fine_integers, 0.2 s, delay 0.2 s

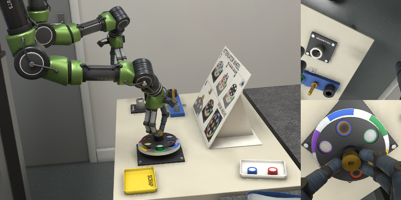R 491 -55 91, -2 -1 -100, -55 -84 2, 25, tips 0 -21 145, 12 20 146, -12 21 146. L 308 457 186, 0 0 -100, -43 90 0, 126, tips 0 75 145, 12 -74 147, -12 -74 147. Base. Camera 562 -1539 743, -6 94 -34, 100 4 -7
49146,-5522,9070,29950,-8968,-191,2459,0,-2120,14511,1151,2046,14615,-1152,2053,14605,30835,45742,18586,-7002,30613,-22,12610,0,7518,14543,1152,-7407,14654,-1151,-7407,14654,0,0,0

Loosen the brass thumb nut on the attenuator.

49246,-5348,9141,30123,-8906,38,646,0,-1165,14251,1152,1365,14480,-1151,1331,14455,30867,45759,18570,-7002,30608,-36,12610,0,7520,14542,1152,-7410,14652,-1151,-7410,14652,9,-10,-2
